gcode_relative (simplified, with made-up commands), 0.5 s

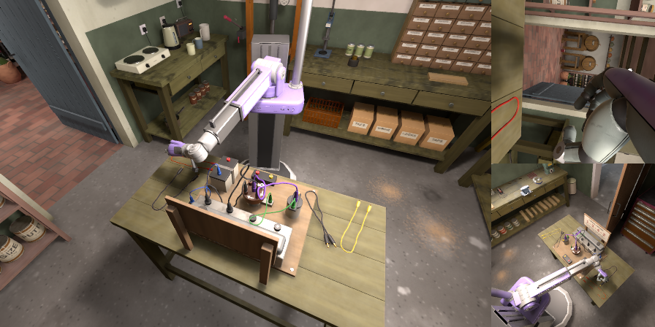R 494 -427 981, -78 -26 -56, 22 -97 14, 11, tips 18 26 104, 18 68 105, 6 36 87, -8 32 78, -18 32 71. Base. Camera 1298 37 1762, -69 -10 -72, -12 99 -2

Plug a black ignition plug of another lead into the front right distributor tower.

G91 G1 X13.0 Y-5.7 Z-52.6 A5.8 B-1.4 C-19.5 S8.9
M100 (thumb) 0.2 1.4 -0.5
M100 (index) -0.9 0.1 0.1
M100 (middle) 0.0 0.1 0.9
M100 (little) 0.7 -0.1 0.0
